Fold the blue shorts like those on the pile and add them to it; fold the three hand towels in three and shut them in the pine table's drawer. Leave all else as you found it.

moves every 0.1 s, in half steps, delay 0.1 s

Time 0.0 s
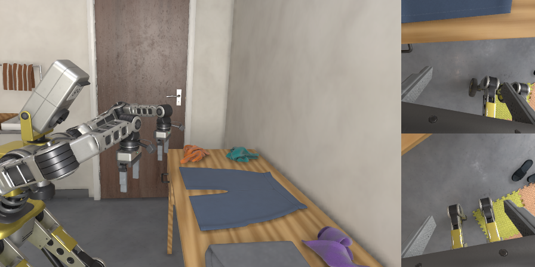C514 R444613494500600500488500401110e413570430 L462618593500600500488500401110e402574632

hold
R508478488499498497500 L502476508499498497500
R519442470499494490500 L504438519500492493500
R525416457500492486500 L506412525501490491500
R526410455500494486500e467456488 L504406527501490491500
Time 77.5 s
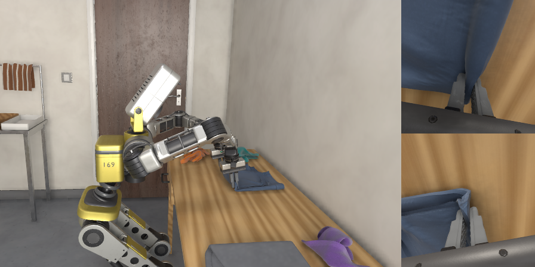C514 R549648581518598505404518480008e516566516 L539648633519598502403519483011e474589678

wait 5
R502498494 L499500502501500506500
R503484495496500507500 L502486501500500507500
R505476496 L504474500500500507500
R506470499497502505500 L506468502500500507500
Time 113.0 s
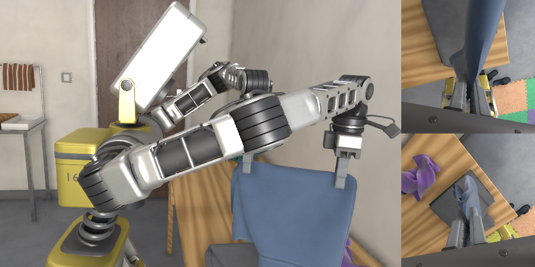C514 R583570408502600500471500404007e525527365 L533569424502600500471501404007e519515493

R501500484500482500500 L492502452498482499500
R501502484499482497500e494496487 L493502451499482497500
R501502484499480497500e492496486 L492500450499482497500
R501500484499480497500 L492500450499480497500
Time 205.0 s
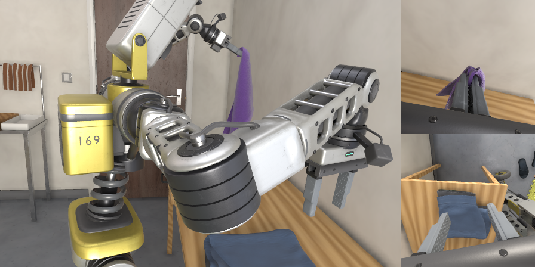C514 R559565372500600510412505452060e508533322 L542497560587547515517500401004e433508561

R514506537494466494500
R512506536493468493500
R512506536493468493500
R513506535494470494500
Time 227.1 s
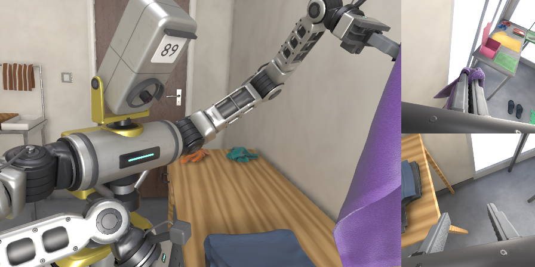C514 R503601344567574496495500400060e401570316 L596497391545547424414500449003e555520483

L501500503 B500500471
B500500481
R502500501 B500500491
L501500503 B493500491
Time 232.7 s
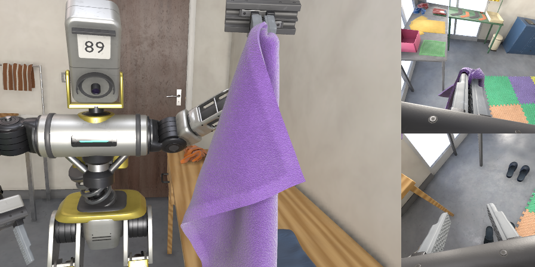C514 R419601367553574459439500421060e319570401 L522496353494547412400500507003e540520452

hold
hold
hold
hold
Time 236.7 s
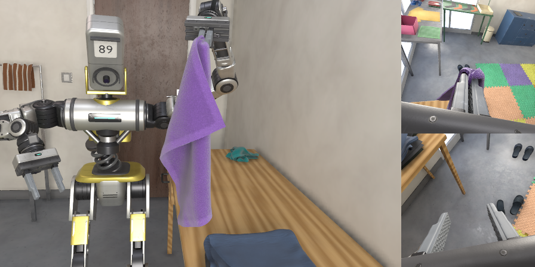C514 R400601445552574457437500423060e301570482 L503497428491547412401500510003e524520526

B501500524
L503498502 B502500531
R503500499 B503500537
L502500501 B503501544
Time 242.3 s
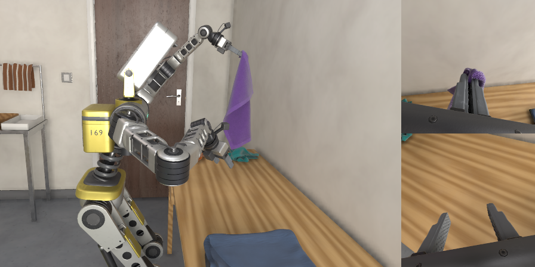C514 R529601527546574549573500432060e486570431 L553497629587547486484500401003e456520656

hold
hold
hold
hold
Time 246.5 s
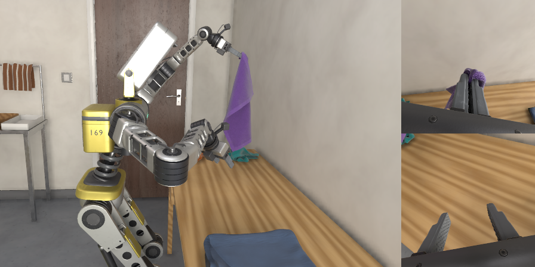C514 R529601528547571552575500433060e484570429 L552500623587547485483500402003e456521657

R504496505509494494500 L490528456500504500500
R504496505507494493500 L490528456500504500500
R505494503507494493500 L490526456500504500500
R503494502509494494500 L490526456500504500500e497498501
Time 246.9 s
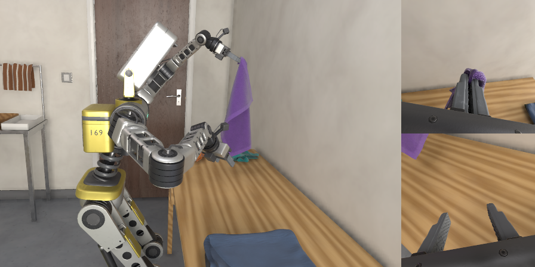C514 R530600529548566558577500437060e482571428 L550506614586547482480500402003e455522658

R503496502509494494500 L488526455500504500500e496496500
R503496502509494494500 L488526455500504500500
R503496502508494495500 L490526456500504500500
R504496505508494495500 L490528456500504500500
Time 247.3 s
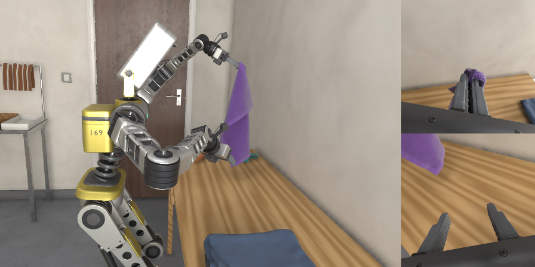C514 R531599529548559565580501440060e479571426 L547511604586547480477500403003e455522658

R504494505509494494500 L490526456500504500500
R503494502509494494500 L490526456500504500500
R503496502509494494500 L490526456500504500500
R502496504509494494500 L490526456500504500500
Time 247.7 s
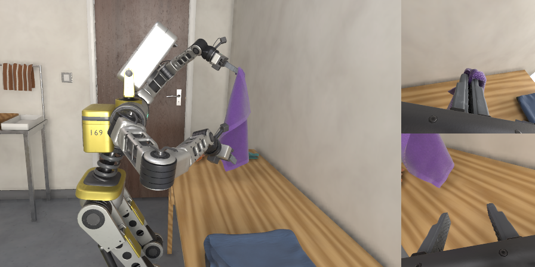C514 R532597530547553570583501444060e477571425 L545517595585547478474500403003e457522657

R502494504507494493500 L490526456500504500500e505492492
R503494502506494494500 L489526458500504500500e504490490
R502498501505496496500 L493516474
hold
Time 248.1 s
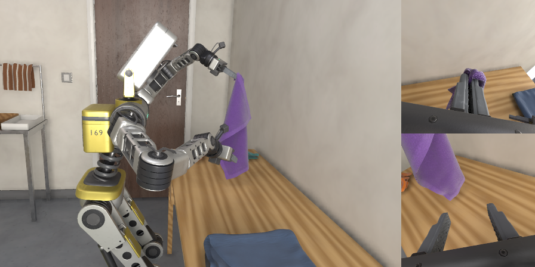C514 R532596531546547575585500448060e475571424 L543523585585547476472500404003e458520655

R500500500
hold
hold
hold
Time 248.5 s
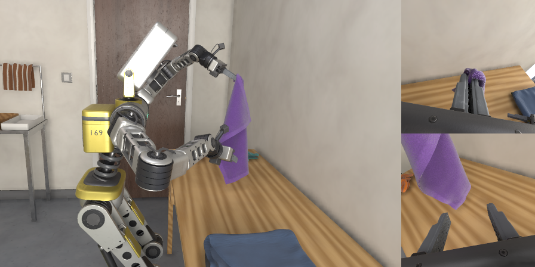C514 R532596531546547576586500448060e475571424 L543523585585547475472500404003e458520655

hold
hold
hold
hold
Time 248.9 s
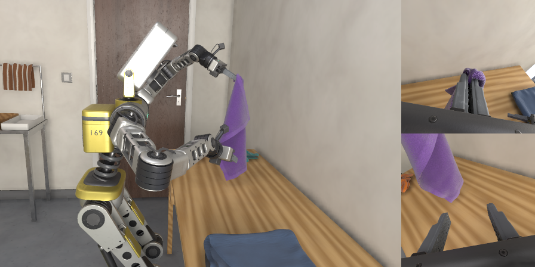C514 R533596531546547575585500448060e475571424 L543523585585547475472500404003e458520655

hold
hold
hold
hold
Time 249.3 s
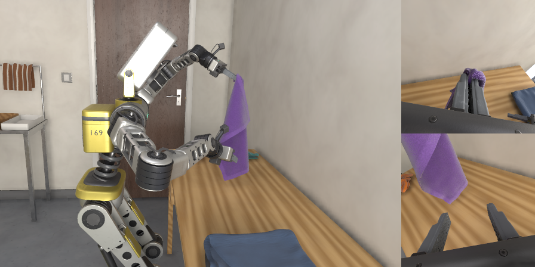C514 R533596531546547575585500448060e475571424 L543523585585547475472500404003e458520655

hold
hold
hold
hold
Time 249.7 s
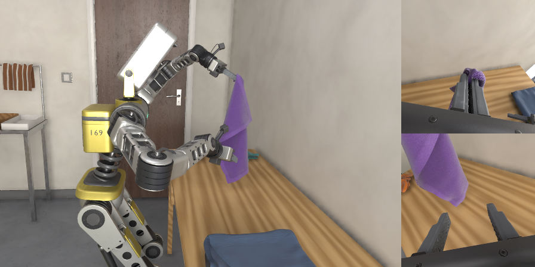C514 R532596531546547575585500448060e475571424 L543523585585547475472500404003e458520655

hold
hold
hold
hold
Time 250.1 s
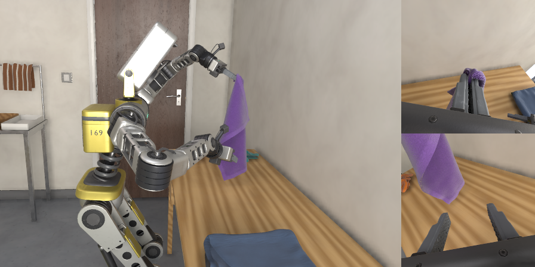C514 R532596531546547575585500448060e475571424 L543523585585547475472500404003e458520655

hold
hold
hold
hold
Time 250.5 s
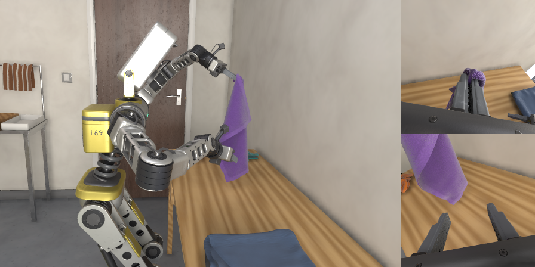C514 R532596531546547575585500448060e475571424 L543523585585547475472500404003e458520655

hold
hold
hold
hold
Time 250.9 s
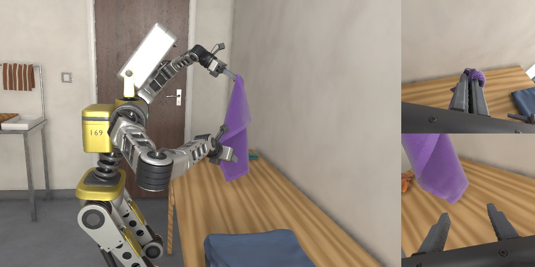C514 R532596531546547575585500448060e475571424 L543523585585547475472500404003e458520655

hold
hold
hold
hold
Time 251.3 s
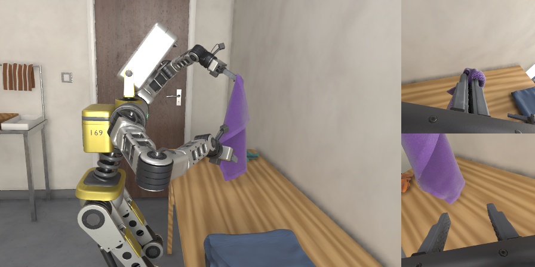C514 R532596531546547575585500448060e475571424 L543523585585547475472500404003e458520655

hold
hold
hold
hold
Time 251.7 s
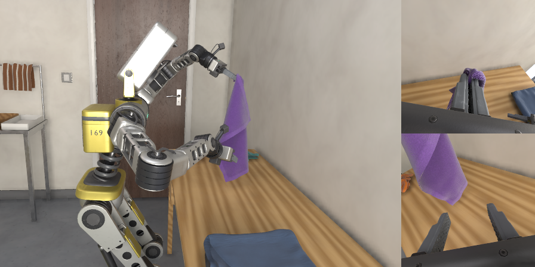C514 R532596531546547575585500448060e475571424 L543523585585547475472500404003e458520655

hold
hold
hold
hold
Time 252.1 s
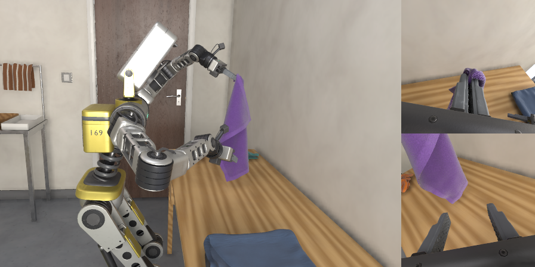C514 R532596531546547575585500448060e475571424 L543523585585547475472500404003e458520655

hold
hold
hold
hold
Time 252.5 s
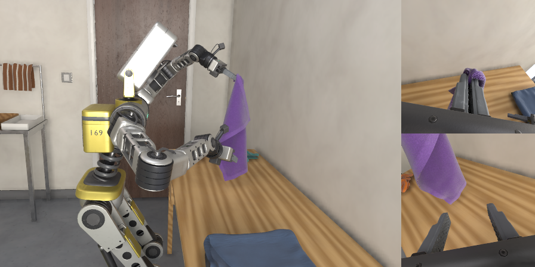C514 R532596531546547575585500448060e475571424 L543523585585547475472500404003e458520655

hold
hold
hold
hold
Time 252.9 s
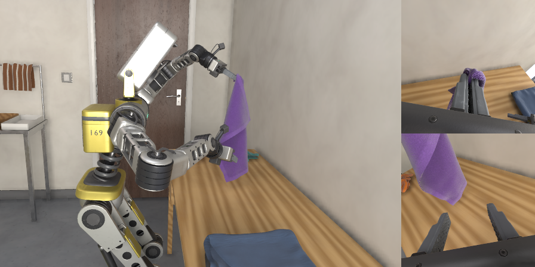C514 R532596531546547575585500448060e475571424 L543523585585547475472500404003e458520655

hold
hold
hold
hold
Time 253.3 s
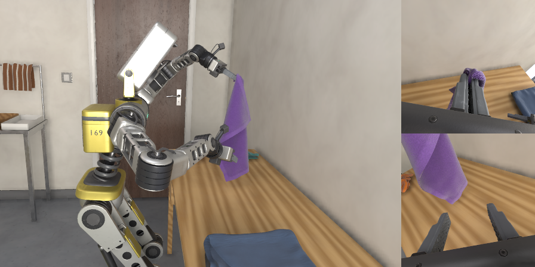C514 R532596531546547575585500448060e475571424 L543523585585547475472500404003e458520655

hold
hold
hold
hold
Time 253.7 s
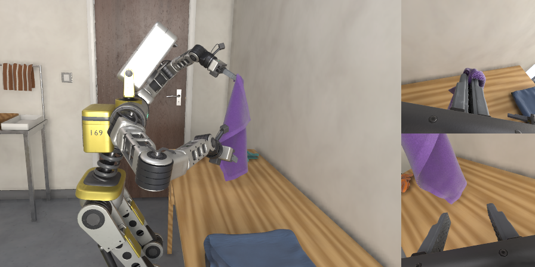C514 R532596531546547575585500448060e475571424 L543523585585547475472500404003e458520655

hold
hold
hold
hold
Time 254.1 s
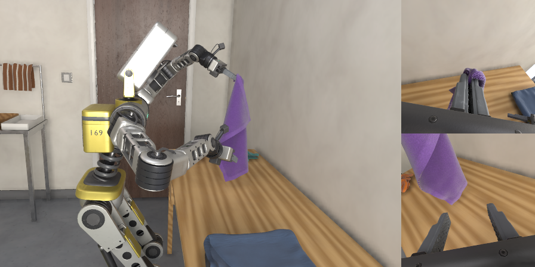C514 R532596531546547575585500448060e475571424 L543523585585547475472500404003e458520655

hold
hold
hold
hold
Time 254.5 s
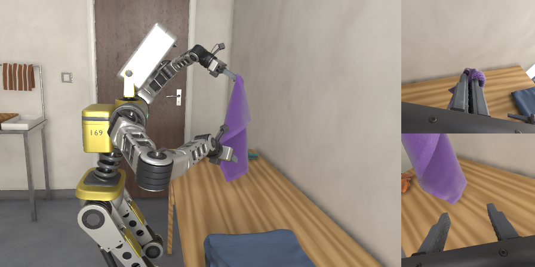C514 R532596531546547575585500448060e475571424 L543523585585547475472500404003e458520655

hold
hold
hold
hold
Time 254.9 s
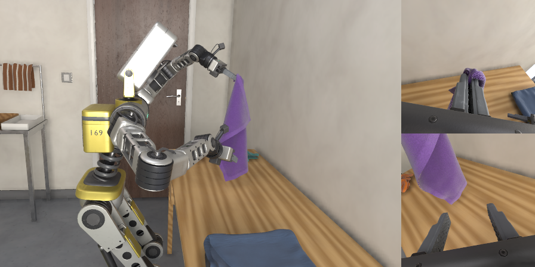C514 R532596531546547575585500448060e475571424 L543523585585547475472500404003e458520655

hold
hold
hold
hold
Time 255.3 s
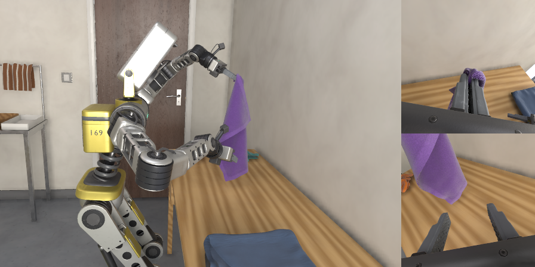C514 R532596531546547575585500448060e475571424 L543523585585547475472500404003e458520655

R497500501 L502500504498490499500
R494498501 L505500508499482502500
R494498498 L504498509499478502500
R494498498 L502500511499476502500
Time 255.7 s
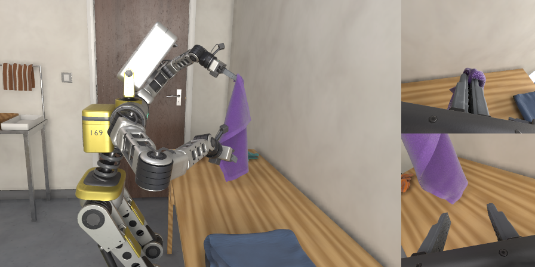C514 R532596531546547576586500448060e475571424 L544523586586548482480499402003e459518653

R493498500 L502502511499476502500
R494498498 L502500511501476503500
R494496498 L502500511501474503500
R494496498 L502500511499474502500
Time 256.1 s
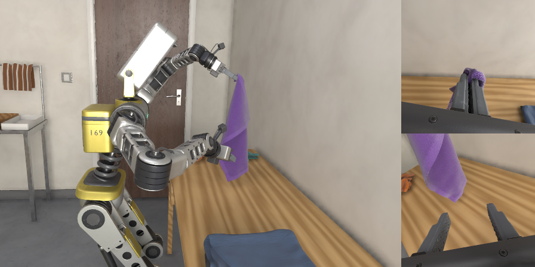C514 R530596530546547575585500448060e474570424 L544523589587549497498499400003e460514649

R496498500499500502500 L502500511499476502500
R496498500 L501500510498476503500
R493496500 L501500510498476503500e503478473
R494496498 L502500511499476502500
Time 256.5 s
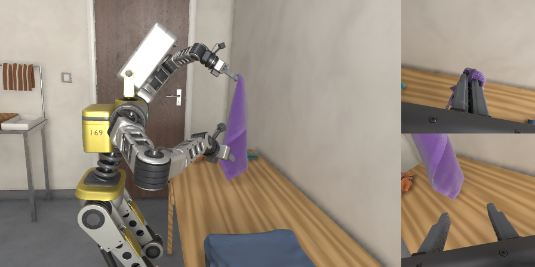C514 R529595530546548575585500448060e474570423 L545523591585551512516498401003e462510644

R493498500 L501500510499476502500
R494498501 L501500510501476503500
R496498500 L501500510501476503500
R494498498 L501500510499476502500
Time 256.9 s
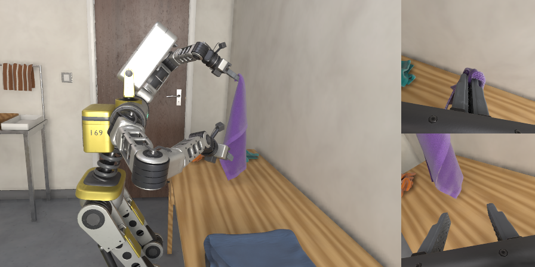C514 R528595530546547575586500448060e473570423 L545523593581552527533498406003e463507638

R494498498 L501500510499478502500
R494498498 L501500510499478502500
R493498500 L499500509499476502500
R493498500 L499502509501476503500
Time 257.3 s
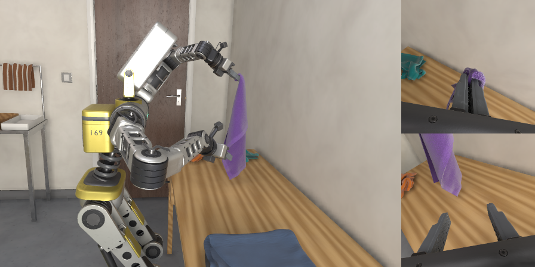C514 R527594530546547575585500448060e472569422 L545523595574554540548498412003e466505632

R496498500 L499500509501476503500e508488469
R496498500 L501500510499476502500e505488470
R494498498 L499500509499476502500
R494498498 L499500509499476502500
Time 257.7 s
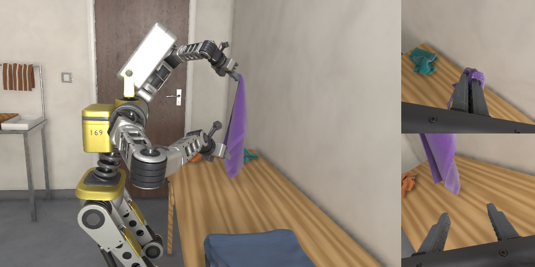C514 R525594530546547575585500448060e471569422 L545523597565555552563498422003e468503626

R494496498 L499500509499476502500
R493496500 L499500509499476502500
L497502508501478503500
R496498500 L497502508501478503500e505494470
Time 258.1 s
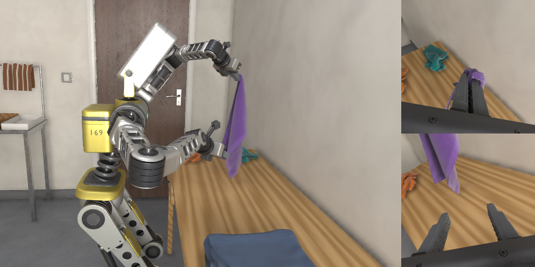C514 R524593530546547575586500448060e471568422 L545523599554557562576499435003e471503620

L498500506499486502500e500492478
hold
hold
hold
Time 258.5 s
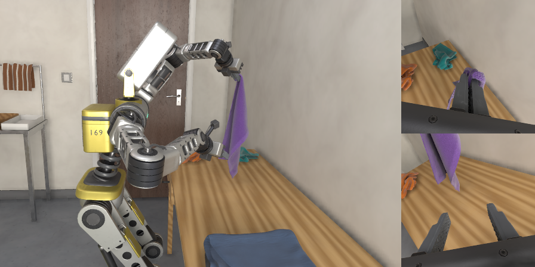C514 R523593530546547575585500448060e471568422 L545523600549557566581500441003e470502617

hold
hold
hold
hold
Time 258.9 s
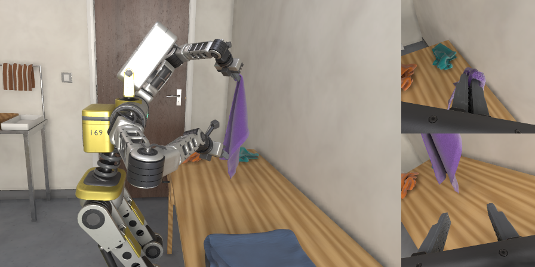C514 R524593530546547575585500448060e471568422 L545523600549557566580500441003e470502617

hold
hold
hold
hold
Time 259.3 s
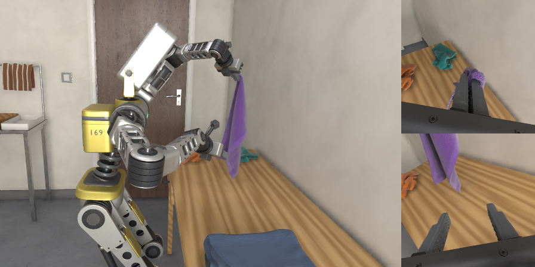C514 R524593530546547575585500448060e471568422 L545523600549557566580500441003e470502617

hold
hold
hold
hold
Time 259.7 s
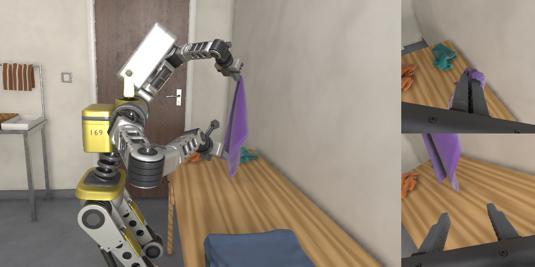C514 R524593530546547575585500448060e471568422 L545523600549557566580500441003e470502617

hold
hold
hold
hold
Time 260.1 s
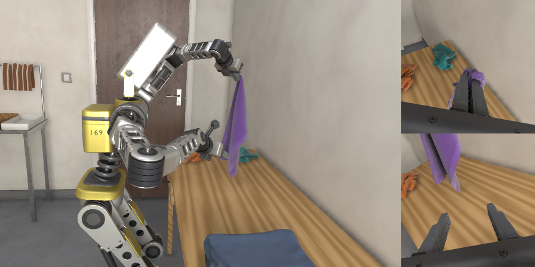C514 R524593530546547575586500448060e471568422 L545523600549557566580500441003e470502617

hold
hold
hold
hold
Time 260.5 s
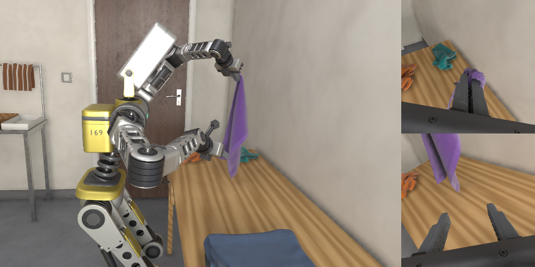C514 R524593530546547575586500448060e471568422 L545523600549557566580500441003e470502617

hold
hold
hold
hold
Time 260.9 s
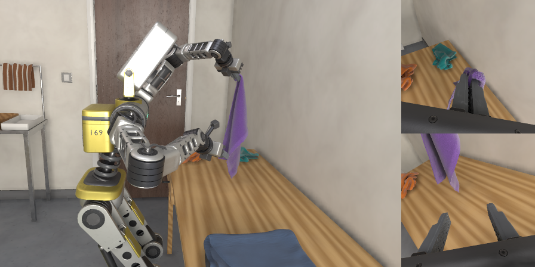C514 R524593530546547575586500448060e471568422 L545523600549557566580500441003e470502617

hold
hold
hold
hold
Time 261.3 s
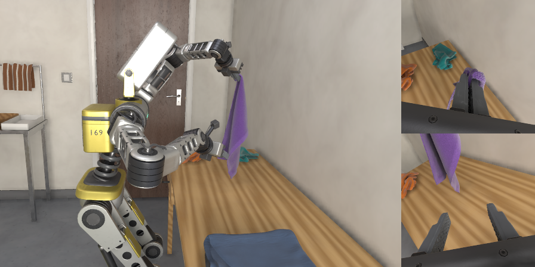C514 R524593530546547575585500448060e471568422 L545523600549557566580500441003e470502617

hold
hold
hold
hold
